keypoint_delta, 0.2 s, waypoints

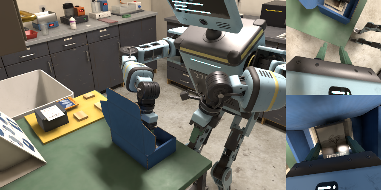R -43 659 832, -20 97 -16, -65 -1 76, 84. L 155 541 681, -22 96 16, 63 2 78, 39. Base. Camera 1562, -2 48 88, 100 5 0

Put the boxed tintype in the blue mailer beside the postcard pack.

R500520501494500506507501491 L500500500
